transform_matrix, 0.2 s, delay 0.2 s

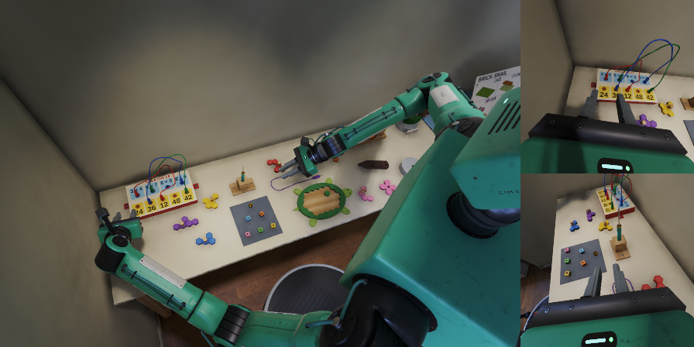R 474 -196 141, 49 61 -62, 78 -62 1, 22. L 757 287 183, 64 -49 -59, -61 -79 1, 35. Base. Camera 217 380 1108, 28 -45 -85, -79 -61 6
right matrix: 0.378 0.783 0.494 0.474 0.487 -0.622 0.613 -0.196 0.787 0.010 -0.617 0.141; gripper: 0.022
left matrix: 0.472 -0.607 0.639 0.757 -0.353 -0.794 -0.495 0.287 0.808 0.008 -0.589 0.183; gripper: 0.035
base: 0.000 0.000 0.000

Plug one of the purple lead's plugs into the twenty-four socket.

right matrix: 0.381 0.814 0.439 0.441 0.537 -0.581 0.612 -0.240 0.753 0.003 -0.658 0.086
left matrix: 0.471 -0.608 0.639 0.757 -0.354 -0.794 -0.494 0.288 0.808 0.007 -0.589 0.183
